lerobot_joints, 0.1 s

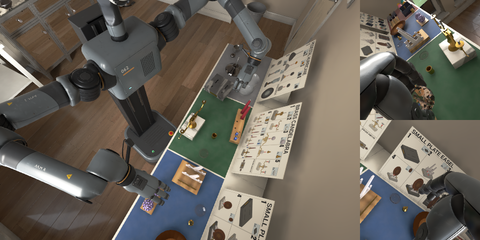R joints 74 111 -75 116 -79 45 -172, 503 -299 333, 0 0 -100, 97 26 0, 96, tips 17 -13 122, 29 106 123, 6 107 125, -18 107 121. L joints 102 104 -114 108 141 -59 -76, 464 365 246, -1 1 -100, -21 98 1, 35, tips 17 -19 124, 26 -70 124, 6 -70 124, -14 -43 56. Torso joints 685. Base. Camera 626 -284 996, -30 33 -89, 74 67 0
{"right_j1.pos": 74.0, "right_j2.pos": 110.7, "right_j3.pos": -75.4, "right_j4.pos": 115.7, "right_j5.pos": -78.7, "right_j6.pos": 45.1, "right_j7.pos": -171.7, "right_grip.pos": 100, "right_thumb_x.pos": 16.8, "right_thumb_y.pos": -12.7, "right_thumb_z.pos": 121.9, "right_index_x.pos": 29.1, "right_index_y.pos": 106.0, "right_index_z.pos": 123.5, "right_middle_x.pos": 5.6, "right_middle_y.pos": 107.0, "right_middle_z.pos": 124.6, "right_ring_x.pos": -18.0, "right_ring_y.pos": 106.8, "right_ring_z.pos": 121.1, "left_j1.pos": 102.0, "left_j2.pos": 103.6, "left_j3.pos": -114.3, "left_j4.pos": 108.3, "left_j5.pos": 140.9, "left_j6.pos": -58.5, "left_j7.pos": -76.1, "left_grip.pos": 36, "left_thumb_x.pos": 17.0, "left_thumb_y.pos": -18.9, "left_thumb_z.pos": 123.8, "left_index_x.pos": 25.7, "left_index_y.pos": -70.4, "left_index_z.pos": 124.4, "left_middle_x.pos": 5.6, "left_middle_y.pos": -69.8, "left_middle_z.pos": 124.4, "left_ring_x.pos": -13.5, "left_ring_y.pos": -42.6, "left_ring_z.pos": 56.3, "t1.pos": 685.1, "forward.pos": 0.0, "left.pos": 0.0, "turn_left.pos": 0.0}

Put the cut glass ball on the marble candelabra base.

{"right_j1.pos": 73.9, "right_j2.pos": 110.7, "right_j3.pos": -75.4, "right_j4.pos": 115.8, "right_j5.pos": -78.6, "right_j6.pos": 45.1, "right_j7.pos": -171.7, "right_grip.pos": 100, "right_thumb_x.pos": 16.8, "right_thumb_y.pos": -12.7, "right_thumb_z.pos": 121.9, "right_index_x.pos": 29.1, "right_index_y.pos": 105.9, "right_index_z.pos": 123.5, "right_middle_x.pos": 5.6, "right_middle_y.pos": 107.0, "right_middle_z.pos": 124.6, "right_ring_x.pos": -18.0, "right_ring_y.pos": 106.8, "right_ring_z.pos": 121.1, "left_j1.pos": 101.4, "left_j2.pos": 100.6, "left_j3.pos": -112.6, "left_j4.pos": 109.1, "left_j5.pos": 142.4, "left_j6.pos": -61.5, "left_j7.pos": -80.8, "left_grip.pos": 21, "left_thumb_x.pos": 18.0, "left_thumb_y.pos": -30.7, "left_thumb_z.pos": 121.9, "left_index_x.pos": 24.7, "left_index_y.pos": -64.5, "left_index_z.pos": 123.0, "left_middle_x.pos": 5.6, "left_middle_y.pos": -63.7, "left_middle_z.pos": 122.7, "left_ring_x.pos": -13.4, "left_ring_y.pos": -42.7, "left_ring_z.pos": 56.2, "t1.pos": 685.1, "forward.pos": 0.0, "left.pos": 0.0, "turn_left.pos": 0.0}
